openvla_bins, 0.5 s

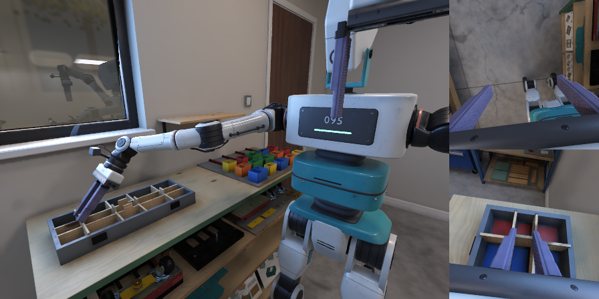R -457 210 661, -45 85 -26, -71 -17 68, 31. L 236 -53 295, 2 97 26, -73 -17 67, 128. Base. Camera 443, -2 -97 -26

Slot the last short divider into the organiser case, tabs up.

128 134 129 128 128 128 39 128 128 128 128 128 128 255 128 128 128
